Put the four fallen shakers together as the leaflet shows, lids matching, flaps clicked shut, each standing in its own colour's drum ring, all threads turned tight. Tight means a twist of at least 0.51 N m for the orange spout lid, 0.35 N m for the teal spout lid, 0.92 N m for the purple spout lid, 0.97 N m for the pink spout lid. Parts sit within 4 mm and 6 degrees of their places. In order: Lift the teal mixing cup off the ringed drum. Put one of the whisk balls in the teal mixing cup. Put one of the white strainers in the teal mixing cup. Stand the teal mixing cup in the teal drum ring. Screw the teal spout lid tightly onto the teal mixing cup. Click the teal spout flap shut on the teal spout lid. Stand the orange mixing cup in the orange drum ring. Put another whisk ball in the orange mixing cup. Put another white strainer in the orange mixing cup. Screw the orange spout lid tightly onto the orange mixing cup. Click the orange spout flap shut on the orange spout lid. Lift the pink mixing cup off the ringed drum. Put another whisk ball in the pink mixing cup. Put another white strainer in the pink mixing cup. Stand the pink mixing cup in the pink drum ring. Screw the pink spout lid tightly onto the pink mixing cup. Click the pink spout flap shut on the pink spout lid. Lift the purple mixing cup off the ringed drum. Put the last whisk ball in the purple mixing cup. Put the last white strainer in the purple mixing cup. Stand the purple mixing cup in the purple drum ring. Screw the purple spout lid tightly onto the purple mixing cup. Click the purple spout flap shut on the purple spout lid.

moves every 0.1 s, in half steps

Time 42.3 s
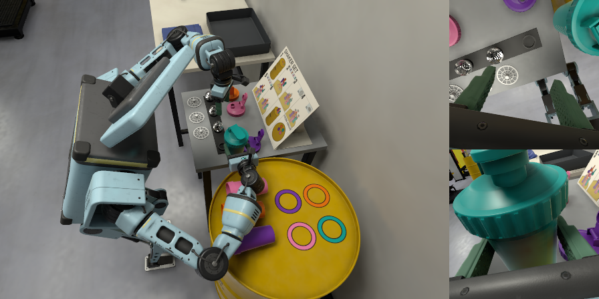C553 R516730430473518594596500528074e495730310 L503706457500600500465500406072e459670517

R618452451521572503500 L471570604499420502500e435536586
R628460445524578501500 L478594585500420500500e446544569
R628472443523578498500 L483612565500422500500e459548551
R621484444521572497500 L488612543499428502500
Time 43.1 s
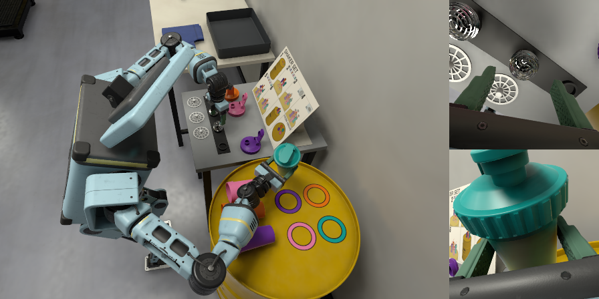C553 R570724403577493564564504423074e493714299 L496750480499600500560500420072e445689537

R617552421491580518500 L500532500
R607554419488576525500 L501506498
R594556417489572532500
R575554425493560532500
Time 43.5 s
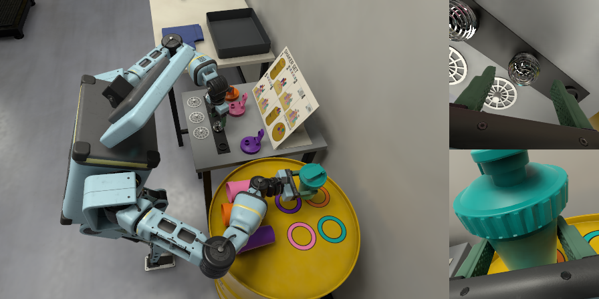C553 R590733387597510520519506402074e500712310 L496752480500600500561500421072e446691537

R551544441495546529500
R528530460497528519500e513492529
R511514483500512509500
hold
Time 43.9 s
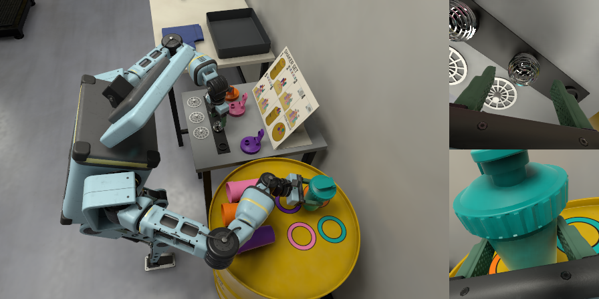C553 R597740378597525497495506400074e503711316 L496752480500600500561500421072e446691537

hold
R513500482498500499500
R528500460
R543500439
